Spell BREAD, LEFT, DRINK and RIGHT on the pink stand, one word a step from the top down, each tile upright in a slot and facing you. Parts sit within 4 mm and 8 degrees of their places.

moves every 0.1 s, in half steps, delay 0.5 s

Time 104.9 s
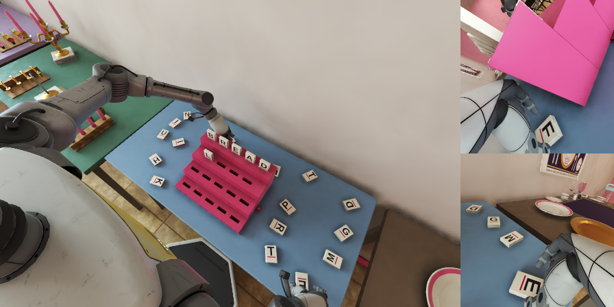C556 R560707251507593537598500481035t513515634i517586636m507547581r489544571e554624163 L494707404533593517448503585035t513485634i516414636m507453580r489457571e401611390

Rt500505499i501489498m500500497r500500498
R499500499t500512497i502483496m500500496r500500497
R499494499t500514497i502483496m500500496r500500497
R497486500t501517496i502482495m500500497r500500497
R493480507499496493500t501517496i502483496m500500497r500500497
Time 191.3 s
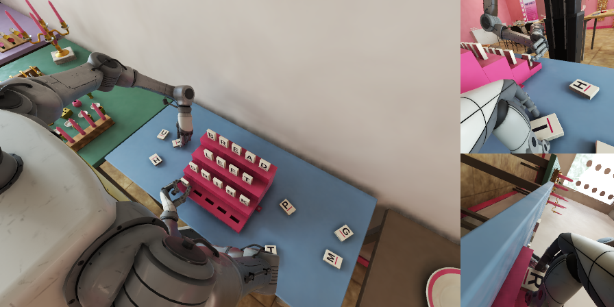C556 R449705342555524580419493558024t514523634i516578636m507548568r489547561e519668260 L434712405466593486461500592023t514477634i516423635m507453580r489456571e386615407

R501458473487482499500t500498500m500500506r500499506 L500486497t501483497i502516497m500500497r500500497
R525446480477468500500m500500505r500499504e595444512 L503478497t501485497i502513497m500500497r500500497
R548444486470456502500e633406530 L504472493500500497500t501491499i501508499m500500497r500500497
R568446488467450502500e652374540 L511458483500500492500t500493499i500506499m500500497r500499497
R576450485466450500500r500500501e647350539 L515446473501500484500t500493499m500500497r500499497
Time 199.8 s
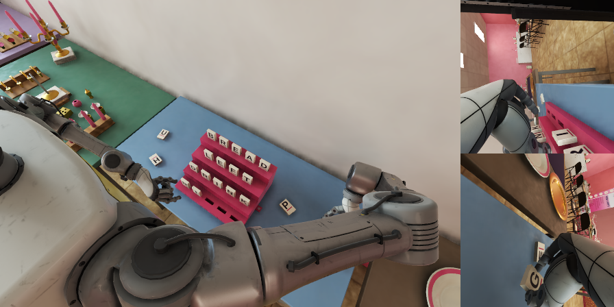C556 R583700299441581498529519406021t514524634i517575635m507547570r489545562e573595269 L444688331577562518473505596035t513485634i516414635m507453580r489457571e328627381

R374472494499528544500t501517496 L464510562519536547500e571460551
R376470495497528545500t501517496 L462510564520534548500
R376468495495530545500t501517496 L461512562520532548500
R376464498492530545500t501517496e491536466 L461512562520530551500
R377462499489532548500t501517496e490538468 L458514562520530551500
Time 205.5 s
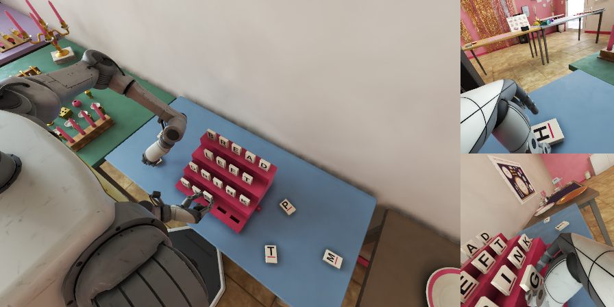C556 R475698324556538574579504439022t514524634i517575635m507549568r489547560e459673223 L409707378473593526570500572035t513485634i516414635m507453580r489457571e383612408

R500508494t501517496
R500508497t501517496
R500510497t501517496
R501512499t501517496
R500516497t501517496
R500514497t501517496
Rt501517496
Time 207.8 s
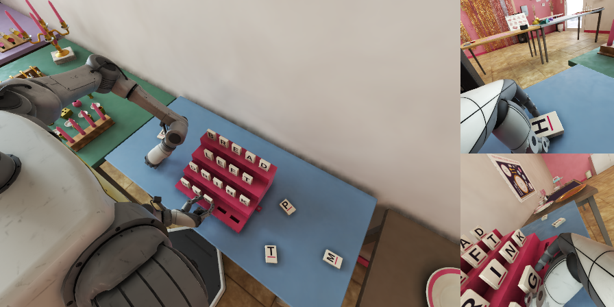C556 R473703321555538574579504439031t513518634i517582635m507549570r489546562e459672221 L409712378474593526570500571021t514476634i516425635m507453578r489456570e384616407

R539484438510442487500r500500501e662446416 L513436496490490473500t500493499m500500497r500499497
R544486447507442484500 L518428493486488463500t500492499i501508498m500500497r500499497
R548486454507442482500 L520432489484486459500t500490499i501510498m500500497
R549486459506444480500 L520440483484484459500t500488498i501512497m500499497r500499498
R551486463506446477500 L523446480481484459500t501486497i502513497
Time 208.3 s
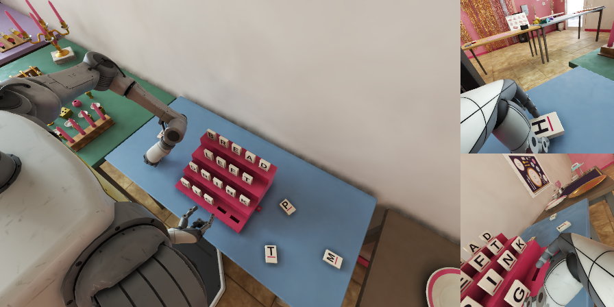C556 R473698308536533587592503461036t513515634i517586635m507547579r489543571e472669205 L409708377476594525569499572021t514477634i516425635m507453574r489456565e383614408

R549486467504446476500 L525452477481482459500t501484496i502515496r500499499
R551486471503446475500 L527458473481482459500t501483496i502516496m500499499r500499499
R551486474503448472500e606412515 L527462467480482461500t501483496
R551484477503448469500 L529466462480482461500t501483497i502517496
R552484481503448469500 L532472459480480461500t501483497e446502475
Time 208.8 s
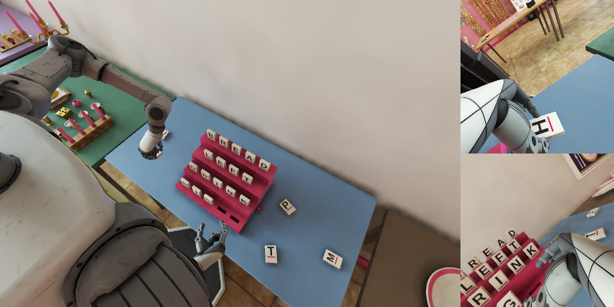C556 R483694296491526596599489512036t513515634i517586635m507547580r489543571e513651189 L416691374506599512558487581022t514477634i516426635m507452569r489455561e363600410

R551484483500450469500 L534478455479480462500t501484496e452510475
R548484486500452466500 L536482449479478462500t501483496
R548484488500452466500 L539486443479478462500t501483496
R548484491500452466500 L542494438477476463500t501483496
R547484493498452465500 L546500433477474463500t501483496
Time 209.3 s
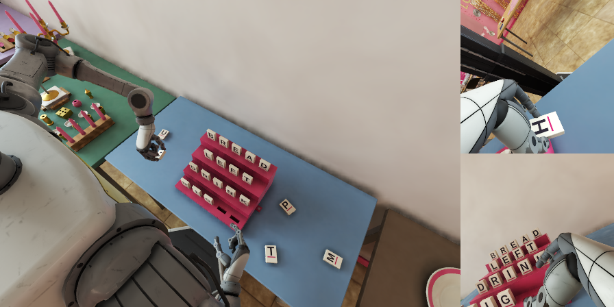C556 R495691289453531583576465556036t513515634i517586635m507547580r489543571e542628190 L425681366539592500538484591022t514476634i517426635m507451567r489454560e345596404

R542484494498454462500 L549506428477472466500t501483496
R541484496498454462500 L550510423479472468500t501483496
R540486497497454463500 L552516419480470469500t501483496
R540488497494454463500 L556522418480468472500t501483496
R538490498494454463500 L558526416481464476500t501483496
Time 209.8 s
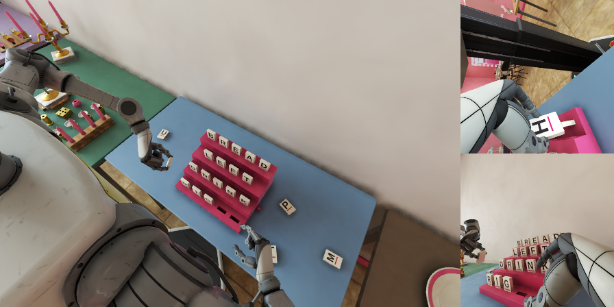C556 R509687285434552554525448582036t513515634i517586635m507547580r489543571e559603198 L439677350569572495512495599022t514476634i517426636m507451567r489454560e333607395

R534490500494454463500 L559528418484462479500t501483496
R531494500493454465500 L560528419486460480500t501483496
R530496501491452466500 L563528422487458485500t501483496
R527500501490450468500 L565528429493456490500t501484496
R523506503487450468500e527478566 L565524440497456494500t501484496
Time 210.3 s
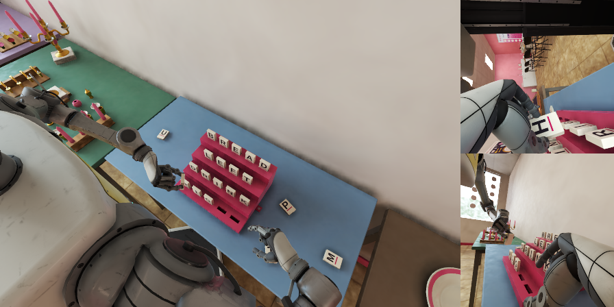C556 R519685283438574527477451584036t513515634i517586635m507547580r489543571e564591203 L453680332584554503489512599022t514476634i517426636m507451567r489454560e331629382

R521512501486448472500e527482578 L559520452503456497500t501483496
R517518500484448473500 L552516464507458501500t501483496e559552418
R514528497483446477500 L549514476511460506500t501483496e566546430
R510538496479444482500 L549514487517460508500t501483496e570542423
R506552494479448487500 L547520498518464510500t501483496
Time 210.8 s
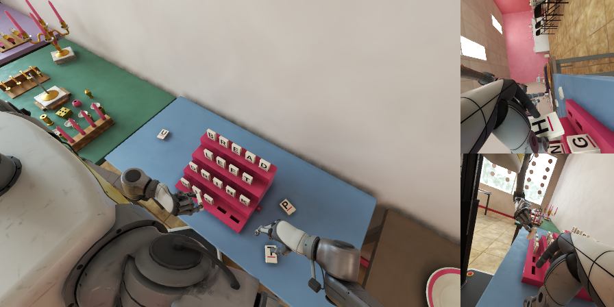C556 R528686282460592499431471567036t513515634i517586635m507547580r489543571e569582213 L470687315585543531456524587022t514476634i517426636m507451567r489454560e335658350

R501566493482454493500 L541530510520470511500t501483496
R497564492486466497500 L528532514514480508500t501483496
R494548494490482499500 L514528511507490504500t501483496
R493528499 L504520507t500486497i501514496
Lt500492499i501509498
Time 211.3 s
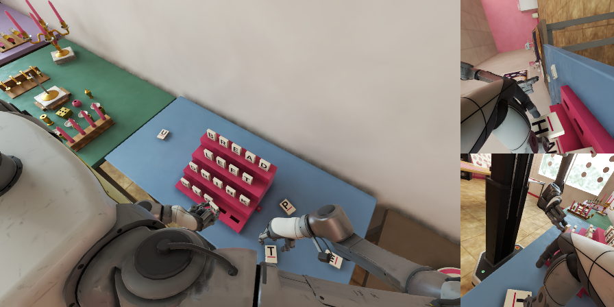C556 R535696280490595470403498525036t513515634i517586635m507547580r489543571e576583241 L484692311564540566425513565022t514476634i517426636m507451567r489454560e353673323

L499500499500500500500t500493499i501507498
Lt499493499m500500501
Lt500492499r500500501
Lt500492499i501507499
Lt500492499
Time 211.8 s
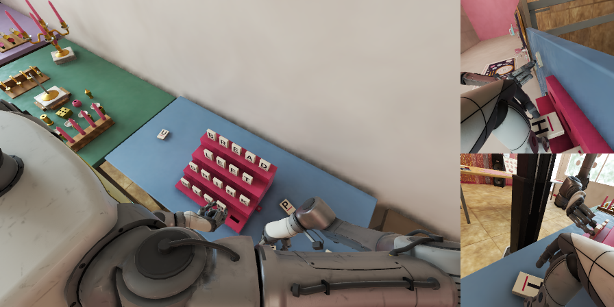C556 R536707278497593462400500510036t513515634i517586635m507547580r489543571e576592252 L488698314555538575418505558022t514477634i516426635m507451567r489454560e359675318

R496498501 L496498501t500492499m500501500
Lt500493499
Lt500493499
Lt500493498
Lt500492498
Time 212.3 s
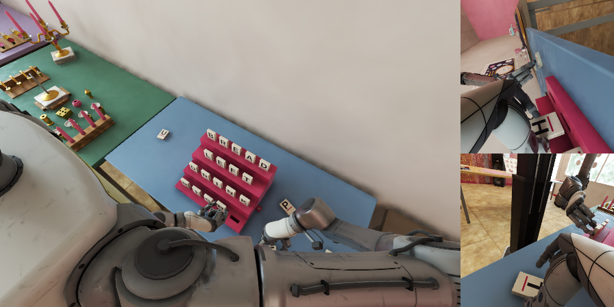C556 R535707278497593463400500510036t513515634i517586635m507547580r489543571e576592252 L489698314555538575418505558023t514477634i517425635m507451568r489453561e360675318

L497500500t500492499
L497504500500498497500t500493499
L496510499499496496500t500493499
L497514497t500493499
L497516497t500493499
R497498500 L497516500t500493499
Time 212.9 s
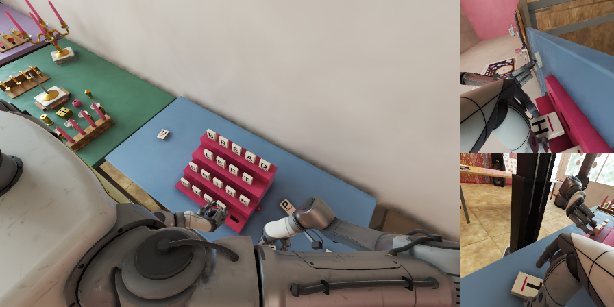C556 R535707279497593463400500510036t513515634i517586635m507547580r489543571e575592252 L488698314555538575418505558022t514477634i517425635m507452568r489453561e359675318

L497516500t500492499
L497510500t500492499
Lt500492499
Lt500493499
Lt500493499
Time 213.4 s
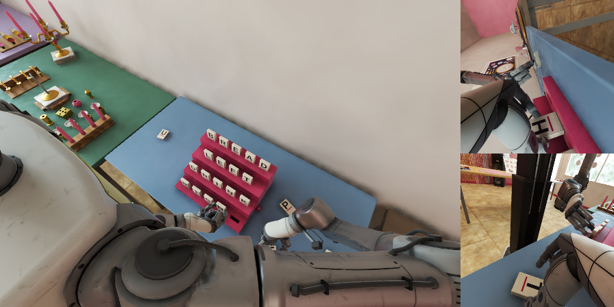C556 R535707279497593463400500510036t513515634i517586635m507547580r489543571e575592252 L488701314554537575417507556022t514477634i517425635m507452568r489453561e360675318

R497502500i500498500 L499500499t500494499i501506499
R497516500500498500500t501504500i500495500 L499502499t500498500i500502500
R499528501t501507500i499492500 L497502500t500501500i500499500
R499526501t502510500i500490500 L497502500
R499516501t502509500i500495500 Lt500501500i500499500
Rt501507500i500495500 L496498496t500501500i500499500
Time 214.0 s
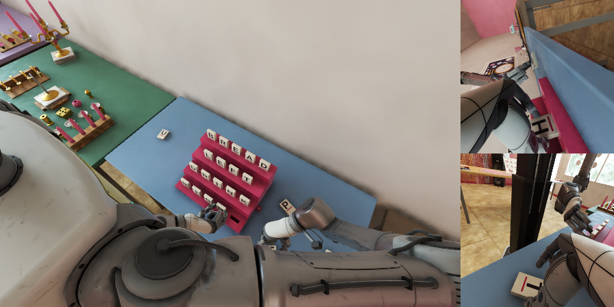C556 R535707279497593463400500510036t513515634i517586635m507547580r489543571e575592252 L488703314554537575418507556022t514477634i517425635m507452568r489453561e360675318

Rt500503499i501494499m500500499r500500499 L493496493t500503500i500497500
R496502499501500501500t500509498i501487497m500500497r500500497 L487494485t499506500i500493500m500501503r500501503
Rt501515496i502483495m500500496 L479492479t499507500i500491500m500500506r500502506
R499494499t501516497i502485496r500500497 L463484480t500504500m500500506r500503507
R497486500t501517496i502484496m500500497r500500497 L446476489t500501500m500500507r500501505
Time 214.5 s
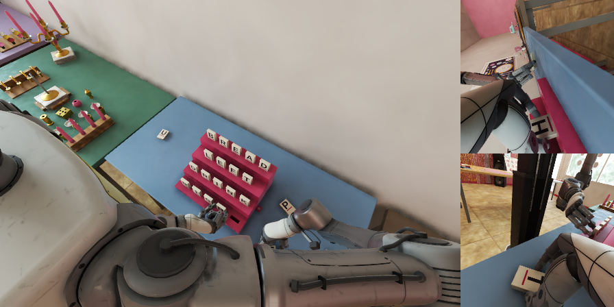C556 R535712279497593462400500509023t514523634i516577636m507547580r489543571e575596254 L488704314554537575418507556025t514479634i517423636m507452568r489453561e360675318

R494474500503500500500t501515497i501487497m500500497r500500497 L418474503m500501506r500501504
R487462501510500499500t501510499i501492499m500500497r500500497 L394476519499498501500
R469450506527500496500t500507499i501493499m500500497r500501497 L380480528r500500502e397452544
R448444510544502493500t500507499m500500497r500501497 L381484529
R435454515552506490500t501509499i501490498m500500497 L391486527503500497500
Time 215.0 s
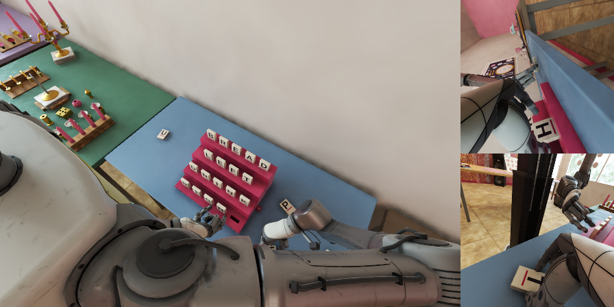C556 R535712279496593463400500509021t514523634i517573635m507547576r489543567e575596254 L482701310554537575418507556036t513485634i517414636m507452575r489456568e353673316

R431470519555508490500t500511498i501489497m500501497r500501498 L408488525
R429482523558510490500t501513498i502487497 L435494523503500497500
R432486529558512490500t501515497i502486497r500501499 L462500519
R437488530555514490500t501517496i502485496r500501499 L483502511
R439490533555516490500t501518496i502484496
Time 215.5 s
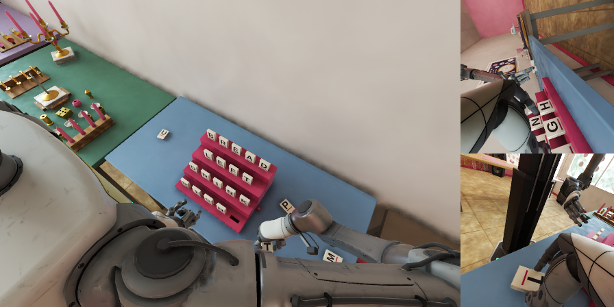C556 R528701282500599485401502510022t514523634i516575635m507547571r489544563e576585240 L455696315554539575417507556035t513485634i517413636m507453580r489456571e328661327

R445490533555518487500t501517496
R449490531555522487500t501517496
R455490531554524486500t501517496
R463494528552524484500t501517496 L497500500
R470496527551526483500t501517496
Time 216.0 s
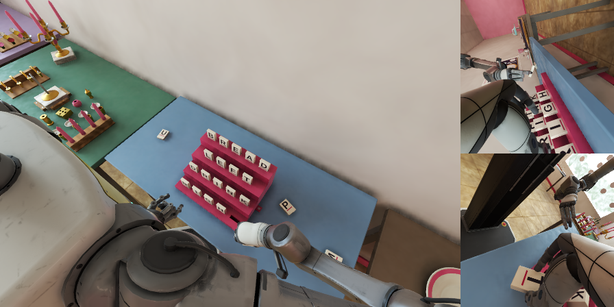C556 R513697290510595529402504520022t514523634i517574635m507548568r489546561e573588228 L443695319555537575418507556035t513485634i517413636m507453580r489456571e321654333

R476500521551526483500t501517496
R483510517545526483500t501517496
R490520513537524486500t501517496e456582499
R496524510524516490500t501517496
R497524509514508494500t501517496
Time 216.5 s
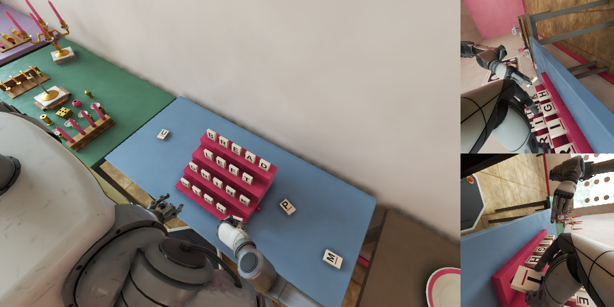C556 R502694301532567567409501542021t514524634i517574635m507548568r489546560e563613212 L443695319555537575418507556035t513485634i517413636m507453580r489456571e321654333

R499516504t502517496i502483495
R499506501t501515497i501485496m500501499
Rt501509499i501490498
Rt501507499i501493499
Rm500499501
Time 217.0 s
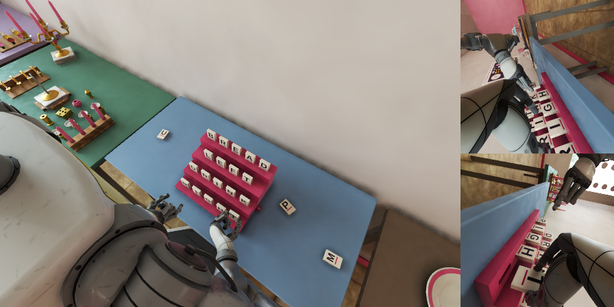C556 R500696305552539576419495558021t514524634i517574635m507548568r489546560e554630212 L443695319555537575418507556035t513485634i517413636m507453580r489456571e321654333

Ri500493498
R499500499r500500501
hold
R499500499
R500500500
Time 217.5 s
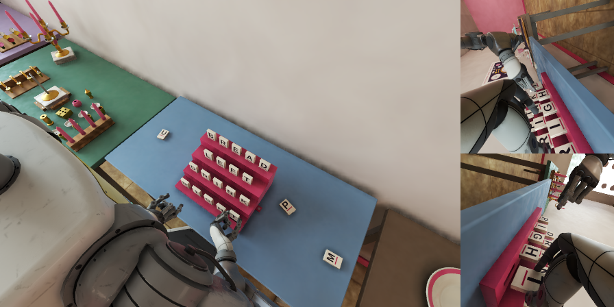C556 R500698306553538576419494558023t514523634i517575636m507549567r489546560e553631212 L443695319555537575418507556035t513485634i517413636m507453580r489456571e321654333

hold
hold
R499504499
R499512499501500499500
R499516499
R499516499
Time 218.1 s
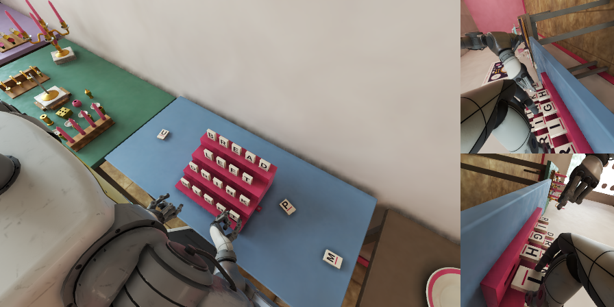C556 R501698305552538576419494558022t514523634i516575635m507548568r489546561e554631212 L443695319555537575418507556035t513485634i517413636m507453580r489456571e321654333

R497516500
R499516501
R500510500
hold
hold
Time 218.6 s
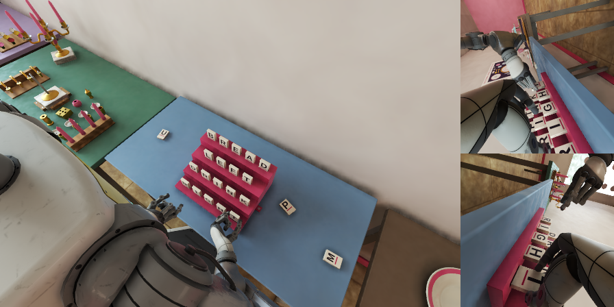C556 R501701305553537577419494558022t514523634i516575635m507548568r489546561e553633213 L443695319555537575418507556035t513485634i517413636m507453580r489456571e321654333

hold
R499502499t500504499i501496499 L496494499
Rt500501500i500499500 L490488496500498497500
R497502500t500499500i500501500 L480478497500496494500
L470470499500494492500
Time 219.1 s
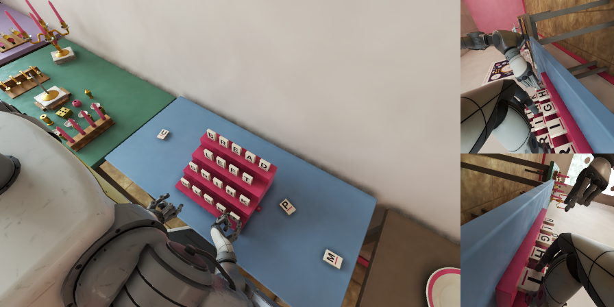C556 R501703305553537577419494558022t514523634i516575635m507548568r489546561e552634213 L443695319555537575418507556035t513485634i517413636m507453580r489456571e321654333

R497498497t500499500i500501500 L466466500500492492500
R494496492t500499500i500501500 L465466499501490490500
R487496485t499495500i500505500m500500501 L466466497500492492500
R483492477t499493500i500509500m500499506r500498505 L467464496501494493500
R486480472503504497500t499495500i500508500m500500506r500499506 L467464496501496496500
R494464469506508497500t500498500m500500507r500499506 L467464493
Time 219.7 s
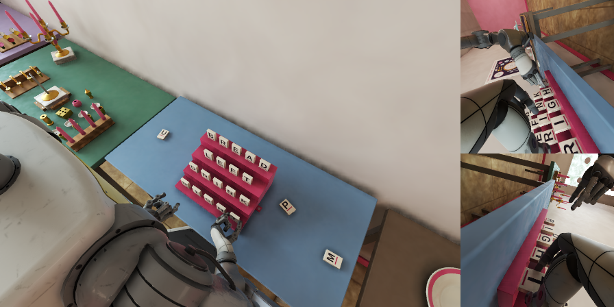C556 R501704305553537577419494558025t514521634i516576635m507548568r489546561e552634214 L439691319554535577417510554035t513485634i517413636m507453580r489456571e318652333

R508444466511516497500m500500506r500499505 L467464490500502500500
R518430462514524497500r500499504 L467464490500504503500
R522422460511530497500e487478453 L466466492501506507500
R522418463507532499500m500500501e487478456 L463468495501508510500
R517422469496530501500e488476458 L463472497501508510500
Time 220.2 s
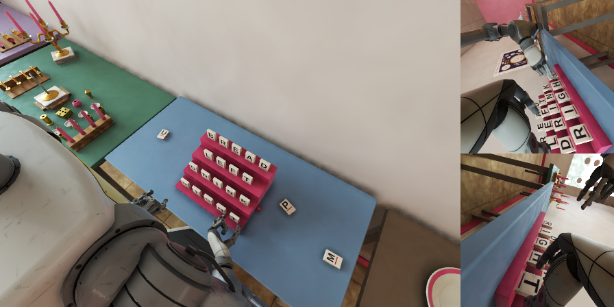C556 R498702301554536576420495559035t513515634i516585635m507547573r489545565e551634210 L431682319551532580414515549035t513485634i517413636m507453580r489456571e311645333

R511432474487524504500 L467480502500508508500
R508452486487514504500 L476488504500506506500
R510470496493508501500 L484496504
R507486499 L494498503501500501500
L499500501
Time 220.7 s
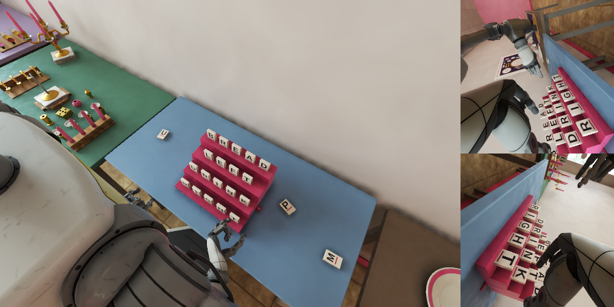C556 R504682290571530564436490576036t513515634i516586635m507547580r489544571e548626196 L421672316553535577416510554035t513485634i517413636m507453580r489456571e302632336

hold
R500500500500500500500
hold
hold
hold
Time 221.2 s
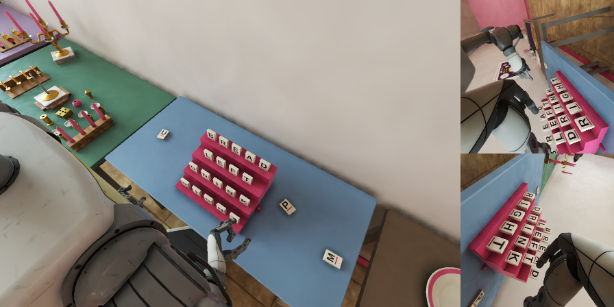C556 R506673287576537554444495582036t513515634i516586635m507547580r489544571e547622193 L416670317555537575418507556035t513485634i517413636m507453580r489456571e300627339

L500500500
L501502499
hold
L500500500
hold
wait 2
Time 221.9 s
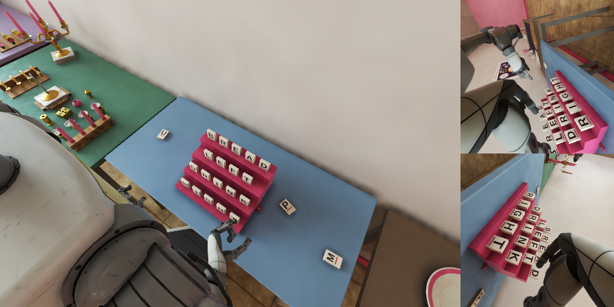C556 R506673287576537554444495582036t513515634i516586635m507547580r489544571e547622193 L416670317555537575418507556035t513485634i517413636m507453580r489456571e300628339

hold
hold
hold
hold
hold
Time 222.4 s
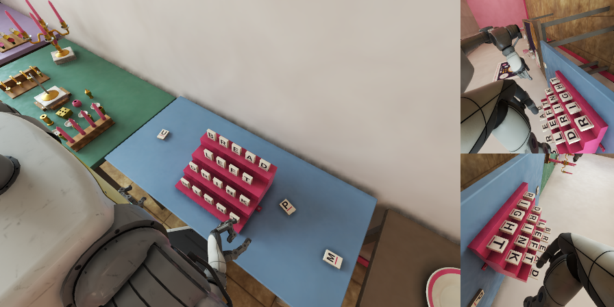C556 R506673287576537554444495582036t513515634i516586635m507547580r489544571e547622193 L416670317555537575418507556035t513485634i517413636m507453580r489456571e300628338

hold
hold
hold
hold
hold
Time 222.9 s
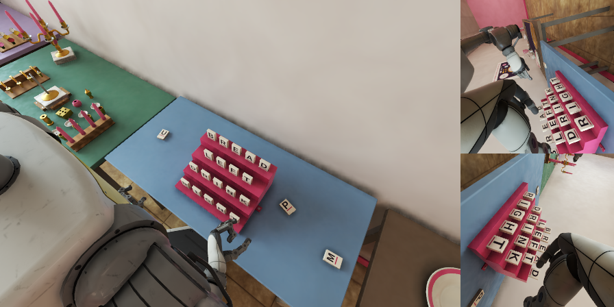C556 R506673287576537554444495582036t513515634i516586635m507547580r489544571e547622193 L416670317555537575418507556035t513485634i517413636m507453580r489456571e300628338

done
